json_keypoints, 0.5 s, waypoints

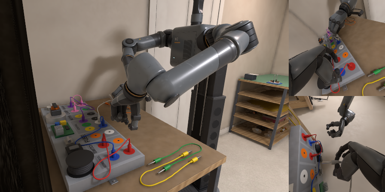R 586 186 159, 80 11 -59, 28 80 53, 1, tips 16 33 108, 25 56 109, 6 45 63, -14 43 56. L 595 381 154, 0 0 -100, -24 97 0, 9, tips 17 -28 107, 26 -64 109, 6 -44 75, -13 -40 67. Base. Camera 762 864 408, -40 -87 -28, -91 41 4
{"right": {"points": [490.2, 172.6, 230.1, 583.0, 177.6, 153.5, 589.0, 194.2, 164.5], "thumb": [16.0, 33.1, 107.7], "index": [24.7, 55.9, 108.7], "middle": [5.6, 45.0, 62.9], "ring": [-13.6, 43.1, 55.9]}, "left": {"points": [594.7, 381.1, 274.4, 591.1, 395.7, 154.4, 598.3, 367.2, 154.3], "thumb": [17.4, -28.2, 107.0], "index": [25.5, -64.3, 108.9], "middle": [5.6, -44.0, 75.1], "ring": [-13.1, -40.1, 66.6]}, "base": [0.0, 0.0, 0.000]}

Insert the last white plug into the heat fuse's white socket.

{"right": {"points": [508.0, 168.6, 173.1, 616.8, 177.9, 122.3, 617.9, 195.4, 131.9], "thumb": [18.3, 41.8, 104.2], "index": [23.8, 48.8, 104.9], "middle": [5.6, 44.5, 63.1], "ring": [-13.4, 42.6, 56.1]}, "left": {"points": [594.6, 381.2, 274.1, 590.8, 396.0, 154.2, 598.1, 367.1, 154.1], "thumb": [17.3, -28.3, 107.0], "index": [25.6, -64.9, 108.9], "middle": [5.6, -44.0, 75.0], "ring": [-13.2, -40.1, 66.9]}}
